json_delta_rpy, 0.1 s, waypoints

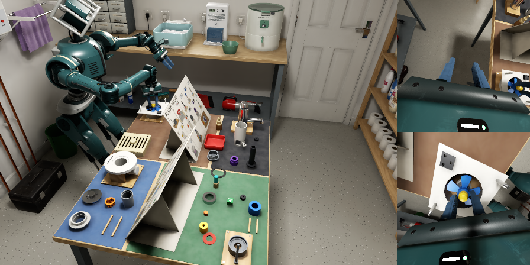R 450 -36 85, 0 -1 -100, -82 -57 0, 30. L 487 245 208, 66 -3 -75, -5 -100 0, 41. Base. Camera 1012 -1460 957, -16 80 -58, 98 20 0

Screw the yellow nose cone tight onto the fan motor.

{"right": {"position": {"x": -0.1, "y": -0.2, "z": 0.2}, "rotation": {"roll": -0.1, "pitch": 0.5, "yaw": 29.0}}, "left": {"position": {"x": -0.5, "y": -0.6, "z": -0.1}}, "base": {"forward": 0.0, "left": -0.4, "turn_left": 0.0}}
